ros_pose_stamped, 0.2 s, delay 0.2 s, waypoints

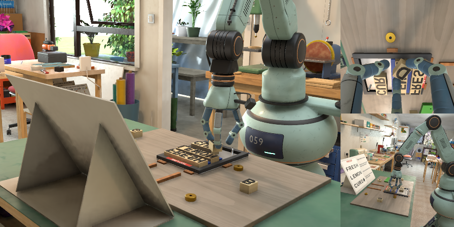R 396 69 84, 0 0 -100, 86 -51 0, 38, tips 0 -26 145, 24 13 146, -25 13 146. Base. Camera 1264 735 412, -69 -68 -23, -70 71 2
pose: {position: {x: 0.3958, y: 0.0693, z: 0.0836}, orientation: {x: 0.869, y: 0.495, z: 0.001, w: 0.002}}
gripper: {position: 0.0380}
thumb: {thumb_x: 0.0000, thumb_y: -0.0255, thumb_z: 0.1454}
index: {index_x: 0.0245, index_y: 0.0130, index_z: 0.1459}
middle: {middle_x: -0.0247, middle_y: 0.0127, middle_z: 0.1460}
base: {forward: 0.0000, left: 0.0000, turn_left: 0.000}

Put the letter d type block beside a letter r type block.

pose: {position: {x: 0.3699, y: 0.0580, z: 0.0813}, orientation: {x: 0.961, y: 0.278, z: 0.001, w: 0.002}}
gripper: {position: 0.0236}
thumb: {thumb_x: 0.0000, thumb_y: -0.0256, thumb_z: 0.1454}
index: {index_x: 0.0218, index_y: 0.0127, index_z: 0.1452}
middle: {middle_x: -0.0225, middle_y: 0.0128, middle_z: 0.1454}
base: {forward: -0.0006, left: 0.0004, turn_left: 0.000}
